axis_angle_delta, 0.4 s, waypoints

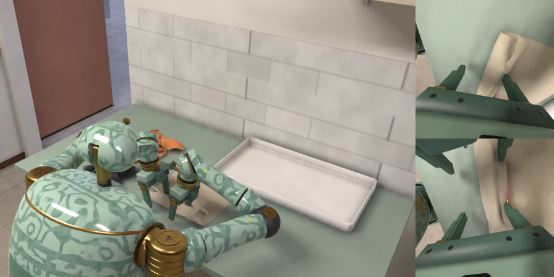R 455 -48 34, -1 21 -98, 100 0 -1, 84. L 458 54 35, 0 -20 -98, 100 -1 0, 84. Base. Camera -439 -750 972, 72 48 -50, 57 -82 2

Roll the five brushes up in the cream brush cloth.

right position: 0.2 0.1 -0.2
left position: 0.1 0.0 -0.1; rotation: -0.17 0.85 -0.49 0.1; gripper: 8.4
base: 0.0 0.0 0.0
